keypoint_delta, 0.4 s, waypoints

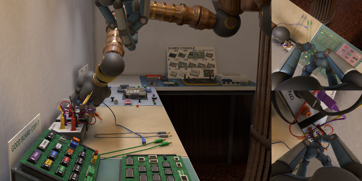R -211 270 1207, -48 59 65, -33 -80 49, 0, tips 0 20 148, 13 -1 175, 0 -24 107, -12 2 177. L -9 20 808, 21 93 31, 97 -15 -19, 0, tips 0 -20 148, 20 0 179, 0 24 107, -20 0 179. Base. Camera 383, 0 18 98, 100 0 0

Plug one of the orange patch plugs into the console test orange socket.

R500510499501500501501500501t500506493i483501489m500498506r517499489 L500500501t500494495i500500500m500501506r501500500 B500500500
